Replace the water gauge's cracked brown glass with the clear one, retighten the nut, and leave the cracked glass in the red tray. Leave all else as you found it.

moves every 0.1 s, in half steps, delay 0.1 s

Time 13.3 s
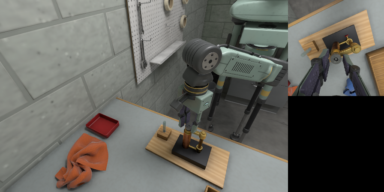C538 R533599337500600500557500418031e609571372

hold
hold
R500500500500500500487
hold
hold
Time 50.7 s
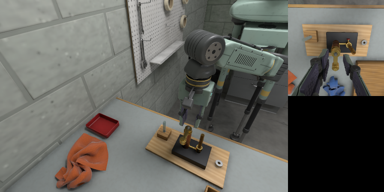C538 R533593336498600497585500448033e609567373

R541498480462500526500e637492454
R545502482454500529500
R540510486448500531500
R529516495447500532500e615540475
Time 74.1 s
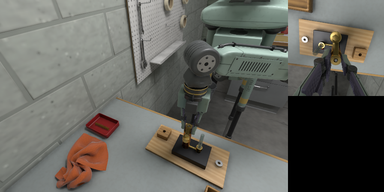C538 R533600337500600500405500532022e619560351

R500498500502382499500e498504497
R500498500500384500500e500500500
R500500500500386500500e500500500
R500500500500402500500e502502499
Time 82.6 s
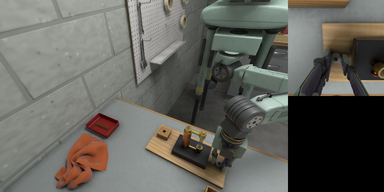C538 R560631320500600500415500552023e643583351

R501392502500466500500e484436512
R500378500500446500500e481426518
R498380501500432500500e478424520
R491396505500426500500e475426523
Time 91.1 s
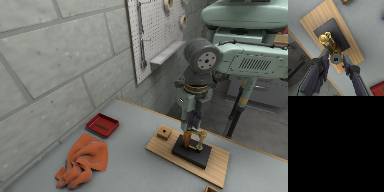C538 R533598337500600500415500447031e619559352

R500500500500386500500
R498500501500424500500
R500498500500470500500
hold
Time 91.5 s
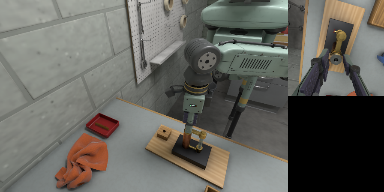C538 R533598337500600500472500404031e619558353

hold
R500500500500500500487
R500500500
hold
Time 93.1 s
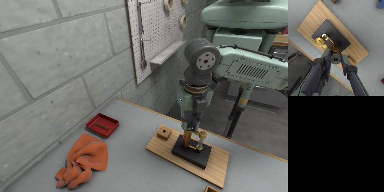C538 R532598337500600500401500488023e617568347

R502500499500624500500e500500500
R502500499500620500500e501496502
R502500499500622500500e500500500
R502500499500622500500e499504498
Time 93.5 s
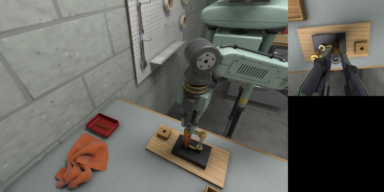C538 R533598337500600500427500568023e617568347

R502500499500626500500e500502500
R500500500500622500500e500502500
R500500500500624500500e501496502
R500500500500622500500e500500500
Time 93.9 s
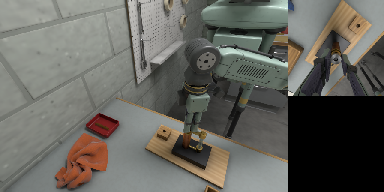C538 R533598337500600500505500600023e617569347

R500500500500624500500e501496502
R500500500500624500500e498508497
R500500500500626500500e501496502
R500500500500622500500e499504498
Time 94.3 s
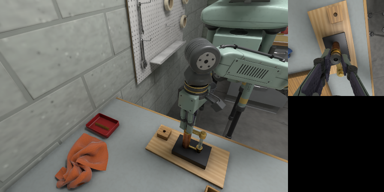C538 R533598337500600500579500561023e617569347

R500500500500622500500e501496502
R500500500500624500500e499504498
R500500500500624500500e502494503
R500500500500624500500e499504498
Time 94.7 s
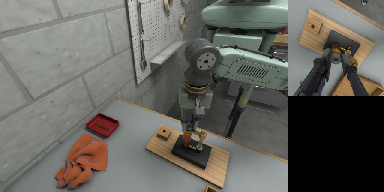C538 R533598337500600500598500479023e617569347

R500500500500622500500e494518492
R500500500500618500500e499510496
R500500500500574500500e502492503
R500500500500532500500
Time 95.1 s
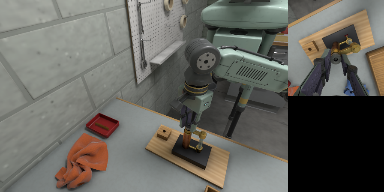C538 R533599336500600500548500412023e616570346

hold
R500500500500500500500
R500500500500498500510
R500500500500494500508
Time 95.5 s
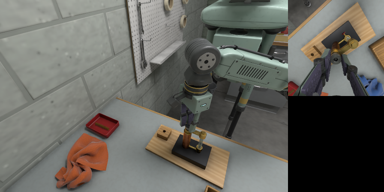C538 R533599336500600500536500407023e617569347

R500500500500484500500
R500500500500446500500e506482508
R500500500500404500500e510466515
R501500502500382500500e511458520
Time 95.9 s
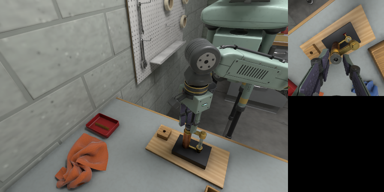C538 R533599336500600500550500414031e617568347

R500500500500378500500e510458523
R500500500500378500500e507472515
R500500500500378500500e503486508
R500500500500380500500e502502499
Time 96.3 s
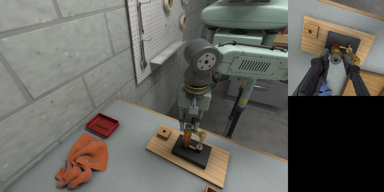C538 R533599337500600500598500482031e619560351

R500500500500378500500
R500500500500376500500e500506497
R500500500500378500500
R500500500500376500500e500506497
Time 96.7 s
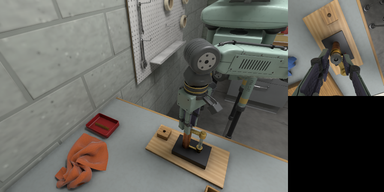C538 R533599337500600500578500562031e619559352

R500500500500378500500
R500500500500380500500e502502499
R500500500500376500500e500506497
R500500500500378500500e502504499
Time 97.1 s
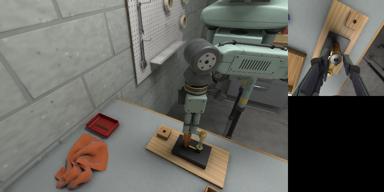C538 R533599337500600500503500600031e619559352

R500500500500378500500e501500502
R500500500500378500500e502494503
R500500500500376500500e500504497
R500500500500378500500
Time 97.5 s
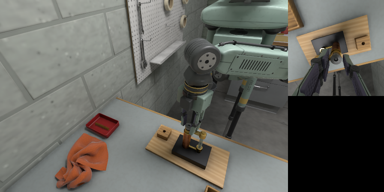C538 R533599337500600500425500567031e619559352

R500500500500380500500e499504498
R500500500500378500500e500506497
R500500500500378500500e500506497
R500500500500376500500e501498502
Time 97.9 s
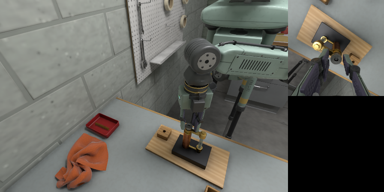C538 R533599337500600500401500488031e619560351

R500500500500376500500e502496503
R500500500500374500500
R500500500500386500500
R500498500500428500500
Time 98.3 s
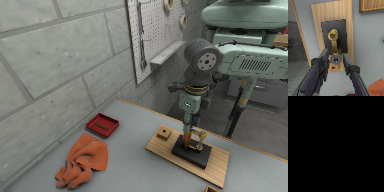C538 R533599337500600500446500416031e619558352

R500500500500470500500
hold
hold
R500500500500500500487
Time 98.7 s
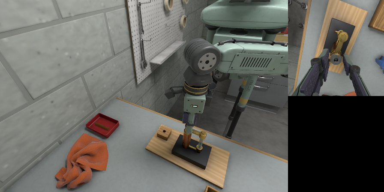C538 R533599337500600500477500403031e619556354

hold
hold
hold
hold
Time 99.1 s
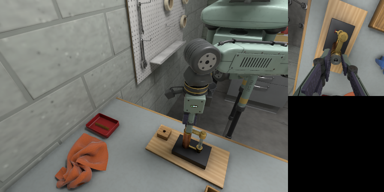C538 R533599336500600500477500403024e619556354

hold
R500498500500508500500
R500498500500550500500e499514493
R498498501500594500500
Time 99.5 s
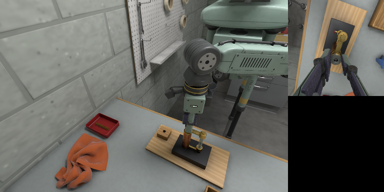C538 R533599336500600500472500404023e619556354

R498498501500618500500e495540478
R500498500500622500500
R500498500500626500500e494542479
R500498500500624500500
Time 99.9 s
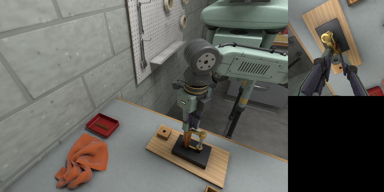C538 R533599336500600500416500445023e618563350

R500498500500624500500e494524489
R500498500500624500500e498506497
R500498500500626500500e501496502
R500498500500624500500e501496502
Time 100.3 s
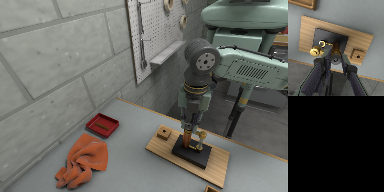C538 R532599337500600500408500539023e617568347

R500498500500624500500e499506498
R500498500500624500500e500500500
R502498499500624500500e499502498
R502498499500624500500e501494502
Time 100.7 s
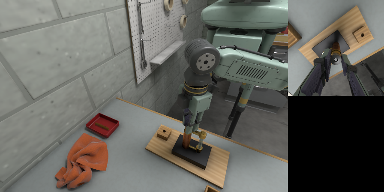C538 R532599337500600500470500596023e617569347

R502498499500624500500e500500500
R502498499500624500500e502494503
R500498500500622500500e500500500
R500498500500624500500e502494503
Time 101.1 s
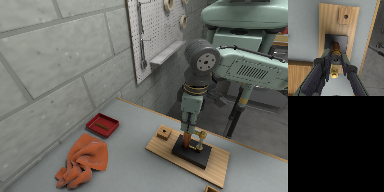C538 R533599337500600500554500584023e617569347

R499498498500626500500e496504498
R500498497500622500500e501498502
R499498498498624501500e500508497
R499498498498622501500e501496502
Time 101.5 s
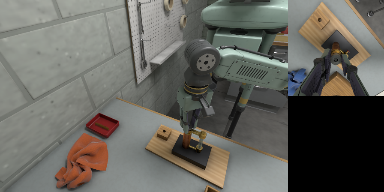C538 R533599337500600500599500512023e617569347

R499498498500624500500e500502500
R499498498500626500500e502492503
R499498498500624500500e500502500
R499498498498614501500
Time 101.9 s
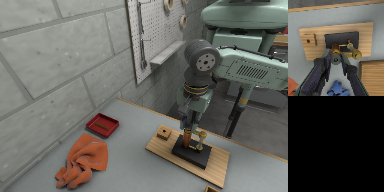C538 R533599337500600500573500432023e617569347

R499498498500576500500e495516494
R500498500500530500500
hold
hold
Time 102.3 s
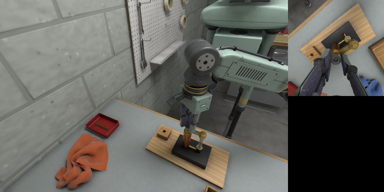C538 R533599337500600500537500407023e616570346

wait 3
R500496500
hold
hold
R500496500500496500510
R500496500500484500508
R498498501500444500500
R500502500501404502500e510472513
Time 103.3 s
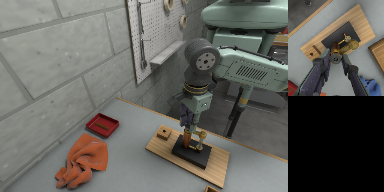C538 R533598337500600500541500409029e616570346

R500500500500384500500
R502498499500378500500e511458520
R500500500500380500500e512458521
R500500500500380500500e508474514
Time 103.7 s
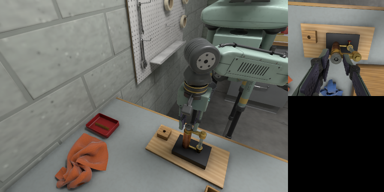C538 R533598337500600500592500461031e618564349

R500500500500378500500
R500500500500378500500e501498502
R502500499500378500500
R500500500500376500500e500508497
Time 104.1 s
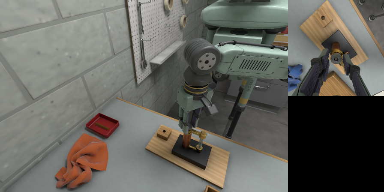C538 R533599336500600500590500544031e619559352

R500500500500378500500
R498500501500376500500e499508496
R500500500500378500500
R500500500500378500500e500504497
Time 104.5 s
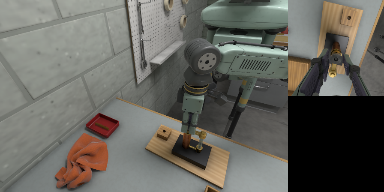C538 R533598336500600500525500597031e619559352

R502500499500378500500e499502498
R500500500500376500500e499504498
R500500500500376500500e499504498
R500500500500378500500
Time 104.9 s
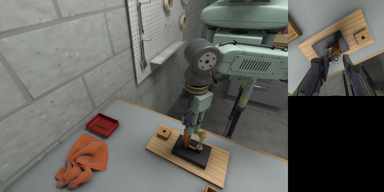C538 R533599336500600500452500587031e619560351

R500500500500378500500e500500500
R500500500500378500500
R498500501500376500500e499506496
R500500500500378500500e500504497
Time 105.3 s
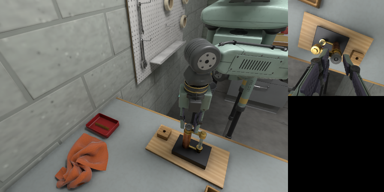C538 R533599337500600500400500509031e619559352

R500500500501378502500e499508496
R502500499500380500500e502496503
R500500500500378500500e501498502
R500500500500386500500
